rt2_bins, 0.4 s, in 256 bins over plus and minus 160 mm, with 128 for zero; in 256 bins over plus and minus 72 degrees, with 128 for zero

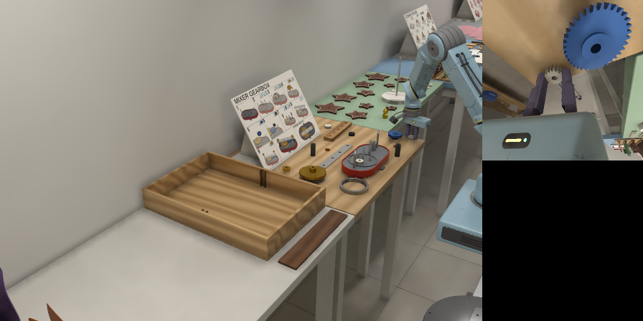R 461 -270 867, -1 0 -100, 97 -25 -1, 24. Base. Camera -121 1568 1702, 56 -70 -46, -79 -61 -4

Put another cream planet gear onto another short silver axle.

0 129 139 176 128 128 113 206 128 128 128
